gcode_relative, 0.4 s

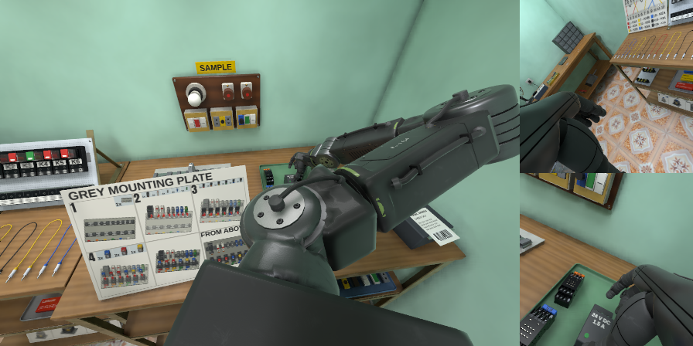R 98 -635 899, 34 12 -93, 35 -94 0, 40, tips 12 3 104, 12 76 105, 6 36 62, -9 34 55, -18 33 50. L 506 257 1162, 0 0 -100, -100 0 0, 81, tips 13 10 103, 18 -89 104, 3 -90 105, -11 -90 102, -24 -88 86. Base. Head -75 43. Camera 72 -80 1403, 19 -71 -68, -97 -26 0

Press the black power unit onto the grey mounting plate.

T1 G91 G1 X0.3 Y0.9 Z-3.7 A0.0 B-0.3 C0.1 S39.9
T1 M100 (index) -0.1 -1.7 0.1
